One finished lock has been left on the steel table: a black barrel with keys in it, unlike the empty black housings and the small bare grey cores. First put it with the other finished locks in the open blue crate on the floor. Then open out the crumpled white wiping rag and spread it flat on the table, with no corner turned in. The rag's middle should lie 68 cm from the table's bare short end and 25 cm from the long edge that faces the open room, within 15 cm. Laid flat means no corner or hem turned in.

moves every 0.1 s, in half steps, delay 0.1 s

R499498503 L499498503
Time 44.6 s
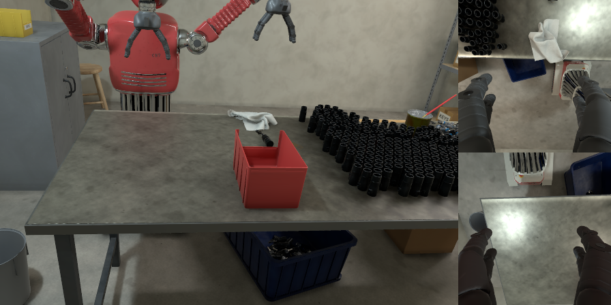C527 R431579590500600500599500512126t518426647i518574647m482574647r482426647e352533604 L549560622500600500401500487126t518574647i518426647m482426647r482574647e531520699

L498508485t500496500i500504500m500504500r500496500
L497526460t500493500i500507500m500507500r500493500
L496544439497498499500t500490500i500510500m500510500r500490500
L495552426t500490500i500510500m500510500r500490500e514516442
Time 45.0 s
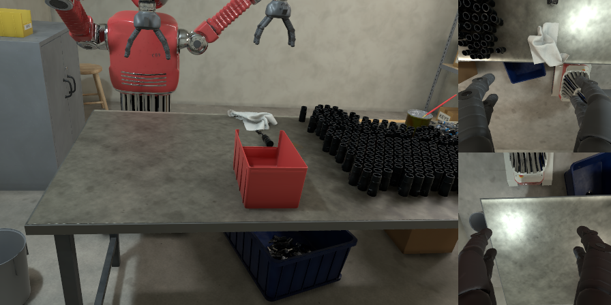C527 R431579590500600500599500512126t518426647i518574647m482574647r482426647e352533604 L549565613500600500401500487117t518567647i518433647m482433647r482567647e532520693

L493554422497498499500t500491500i500511500m500511500r500489500e515522432
R500496500 L495556421498496501500t500493500i500511500m500511500r500489500e507518430
L495556421497496499500t500495500i500511500m500511500r500489500e502516429
L494554420t500495500i500511500m500511500r500489500e507528430
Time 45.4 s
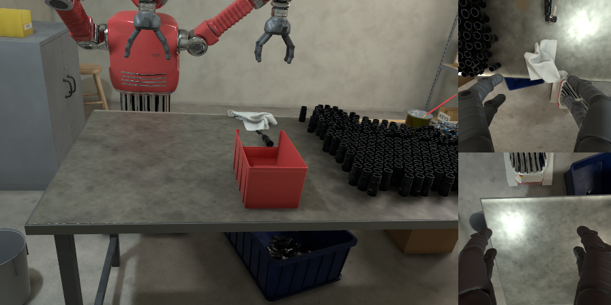C527 R431579590500600500599500512126t518426647i518574647m482574647r482426647e352533604 L548578596500600499401500485094t518556647i518447647m482447647r482553647e533524677

L494556420496498500500t500494500i500511500m500511500r500489500
L495558419t500493500i500504500m500504500r500496500
L494554420497498499500t500492500i500504500m500504500r500496500e493536427
L493552422496498498500t500491500i500504500m500504500r500496500e496544428
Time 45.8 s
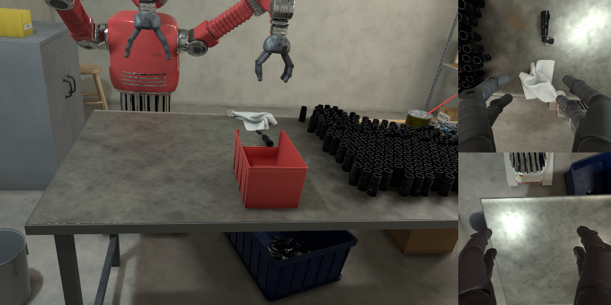C527 R431579590500600500599500512126t518426647i518574647m482574647r482426647e352533604 L546591577500600498401500483077t518548647i518455647m482455647r482545647e533531660

L496558420496496500500t500499500i500507500m500507500r500493500e492550425
L495554421t500486498i500527495m500527495r500473495e488554426
L492554421497498499500t500501500i500501500m500501500r500499500e480558424
L495554421496498498500t500499500e470556423
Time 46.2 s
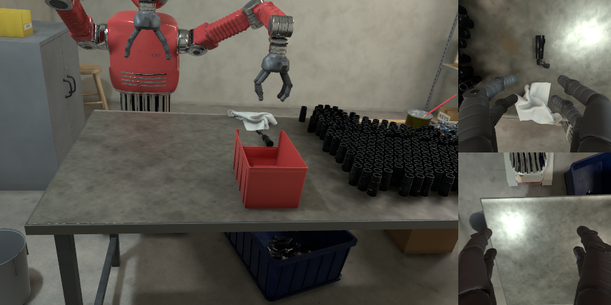C527 R431579590500600500599500512126t518426647i518574647m482574647r482426647e352533604 L545604559500600497402500481050t518538646i518472645m482472645r482528645e530543642

L494548431t500499501i500491502m500491502r500509502e468554431
L495536445497498499500t500499500i500495500m500495500r500505500e470552443
L498520469i500497500m500497500r500503500
L500506488
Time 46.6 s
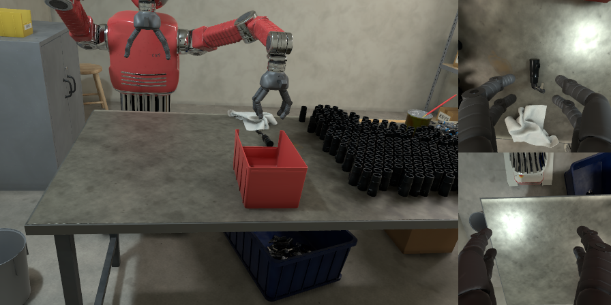C527 R431579590500600500599500512126t518426647i518574647m482574647r482426647e352533604 L545614547501600496402500480063t518540647i518461647m482461647r482539647e523554629

hold
hold
hold
hold
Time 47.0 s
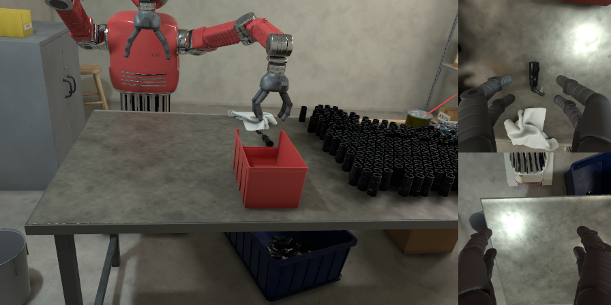C527 R431579590500600500599500512126t518426647i518574647m482574647r482426647e352533604 L545614547501600495402500480065t518541647i518459647m482459647r482541647e523554629

hold
L500492504
hold
hold
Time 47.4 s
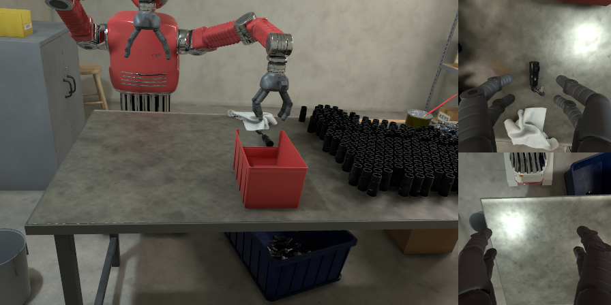C527 R431579590500600500599500512126t518426647i518574647m482574647r482426647e352533604 L545613547501600495402500480065t518541647i518459647m482459647r482541647e523554630

hold
L499524503503500501500
L499554505505502501500
L500576507505502501500
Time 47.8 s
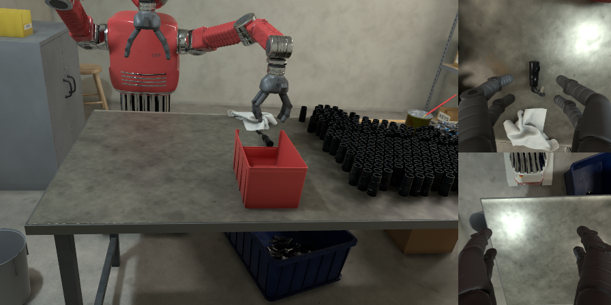C527 R431579590500600500599500512126t518426647i518574647m482574647r482426647e352533604 L545619548501600498402500480065t518541647i518459647m482459647r482541647e524556629

L500578504505500501500
L500570504
L498554501
L499528503
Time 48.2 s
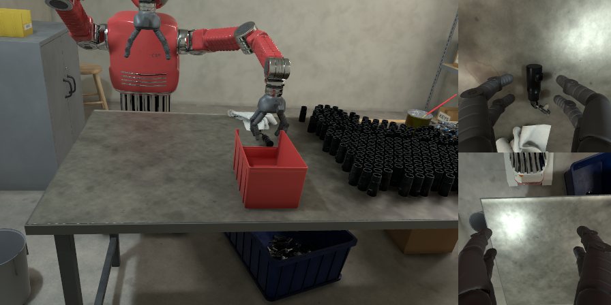C527 R431579590500600500599500512126t518426647i518574647m482574647r482426647e352533604 L545635548500600500402500480065t518541647i518459647m482459647r482541647e525563627

hold
hold
hold
hold
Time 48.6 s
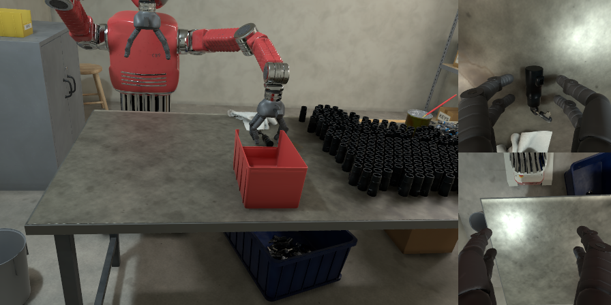C527 R431579590500600500599500512126t518426647i518574647m482574647r482426647e352533604 L545636548500600500402500480065t518541647i518459647m482459647r482541647e525564627

L501500502
L501506502
L500510500
L498508501
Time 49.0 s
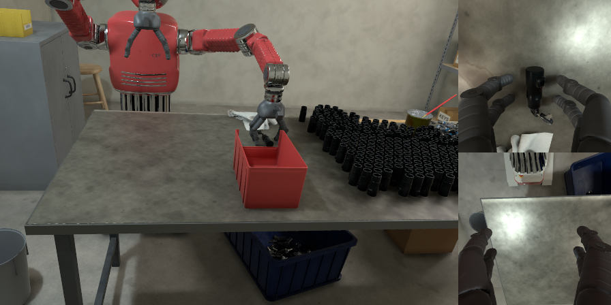C527 R431579590500600500599500512126t518426647i518574647m482574647r482426647e352533604 L545637548500600500402500480065t518541647i518459647m482459647r482541647e525564627

L499496503
L501496502
hold
hold
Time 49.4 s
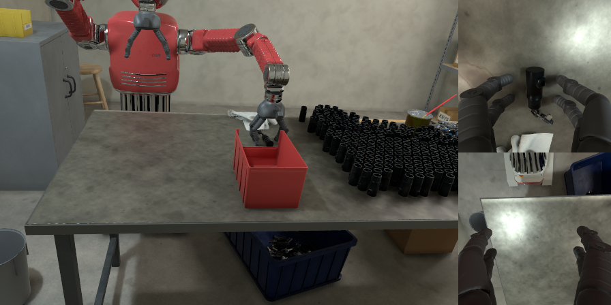C527 R431579590500600500599500512126t518426647i518574647m482574647r482426647e352533603 L545637548500600500402500480066t518541647i518459647m482459647r482541647e525564627

hold
hold
L498496501t500497500i500503500m500503500r500497500
L498494501t500494500i500506500m500506500r500494500
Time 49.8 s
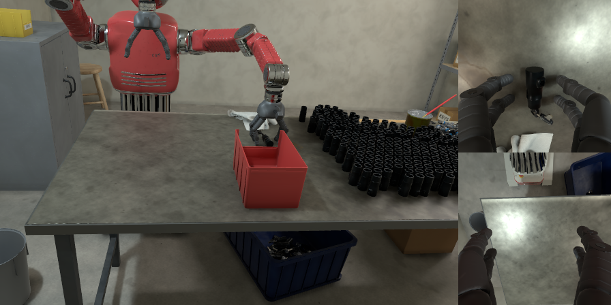C527 R431579590500600500599500512126t518426647i518574647m482574647r482426647e352533604 L545637548500600500402500480066t518541647i518459647m482459647r482541647e525564627

Lt500491500i500509500m500509500r500491500
Lt500489500i500511500m500511500r500489500
Lt500489500i500512500m500512500r500488500
Lt500489500i500512500m500512500r500488500
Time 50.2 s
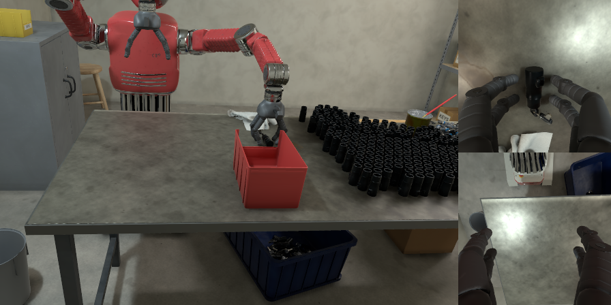C527 R431579590500600500599500512126t518426647i518574647m482574647r482426647e352533604 L545637548500600500402500480041t518528647i518471647m482471647r482529647e525564627

Lt500489500i500512500m500512500r500488500
Lt500489500i500512500m500512500r500489500
Lt500494498i500508497m500509497r500491497
Lt500488495i500518493m500517493r500483493
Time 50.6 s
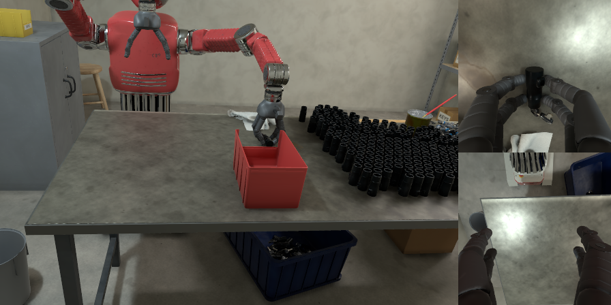C527 R431579590500600500599500512126t518426647i518574647m482574647r482426647e352533604 L545637548500600500402500480022t518518647i518480647m482481647r482518647e525564627

Lt500481491i500528486m500526487r500474487
Lt500480491i500528486m500527487r500473487
Lm500526488
Li500527487m500525488
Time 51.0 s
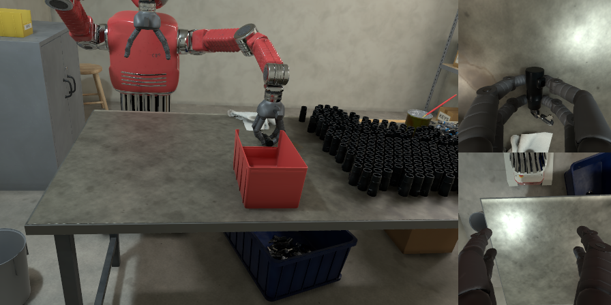C527 R431579590500600500599500512126t518426647i518574647m482574647r482426647e352533604 L545637548500600500402500480019t518517646i518482646m482483645r482517646e525564627

hold
hold
L501488502
L501478502
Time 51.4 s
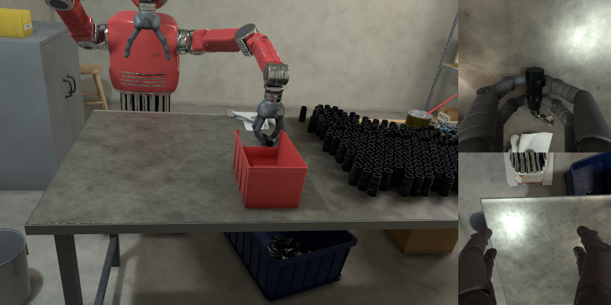C527 R431579590500600500599500512126t518426647i518574647m482574647r482426647e352533604 L545637548500600500402500480019t518517646i518482646m482483645r482517646e525564627

L498464501
L498452501
L499444503
L499444503
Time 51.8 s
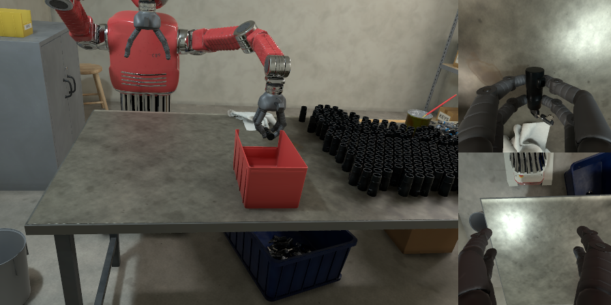C527 R431579590500600500599500512126t518426647i518574647m482574647r482426647e352533604 L545627548500600500402500480019t518517646i518482646m482483645r482517646e524560628

L501464502
hold
hold
hold
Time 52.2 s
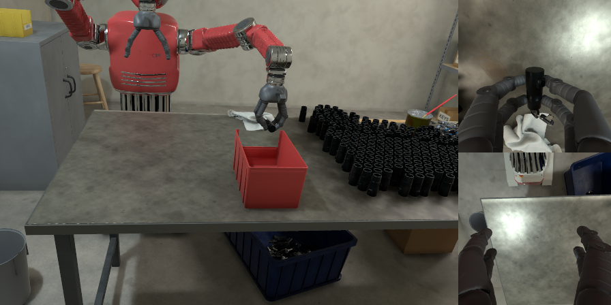C527 R431579590500600500599500512126t518426647i518574647m482574647r482426647e352533604 L545623548500600500402500480019t518517646i518482646m482483645r482517646e523559627

R499494503 L496472528500508500500
R499492503 L494448555500514500500
R500490504 L494440579500518500500
R499492503 L492448591500520500500
